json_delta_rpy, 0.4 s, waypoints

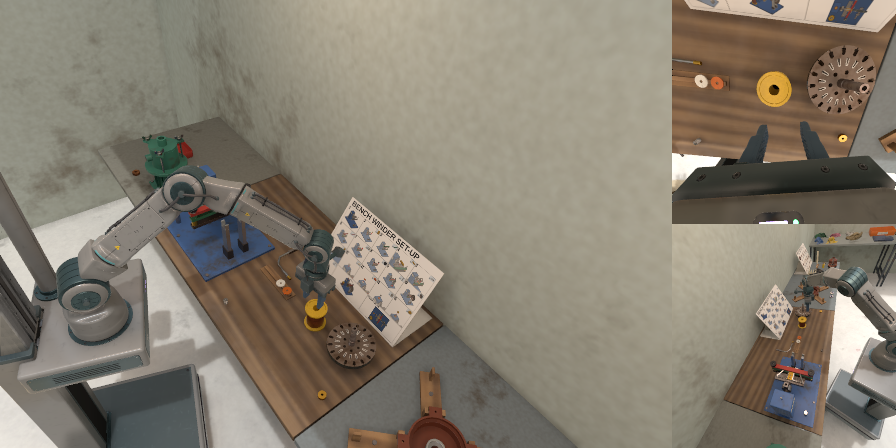R 643 -127 1004, -1 1 -100, 51 -86 -1, 44. Base. Camera 366 -853 2033, 30 67 -68, 94 -33 9

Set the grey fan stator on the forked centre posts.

{"arm": {"position": {"x": 63.0, "y": -92.8, "z": -19.6}, "rotation": {"roll": -0.2, "pitch": -0.4, "yaw": -0.1}}, "base": {"forward": 0.1, "left": 0.0, "turn_left": 0.0}}
